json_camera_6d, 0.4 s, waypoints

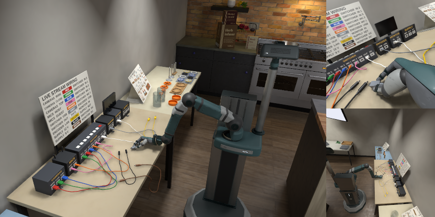R -203 278 1931, -79 56 -25, -53 -41 74, 3, tips 14 34 125, 17 59 126, 7 44 66. Base. Camera 2043, 3 -88 -48
{"arm": {"position": [-0.203, 0.278, 1.931], "rotation": [-0.313, -0.718, -0.621, -0.526, -0.414, 0.743], "gripper": 0.003, "thumb": [0.014, 0.034, 0.125], "index": [0.017, 0.059, 0.126], "middle": [0.007, 0.044, 0.066]}, "base": [0.000, 0.000, 0.000]}

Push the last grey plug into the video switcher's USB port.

{"arm": {"position": [-0.205, 0.202, 1.921], "rotation": [-0.321, -0.724, -0.610, -0.490, -0.424, 0.761], "gripper": 0.000, "thumb": [0.018, 0.063, 0.113], "index": [0.021, 0.030, 0.113], "middle": [0.007, 0.045, 0.063]}, "base": [0.000, 0.000, 0.000]}
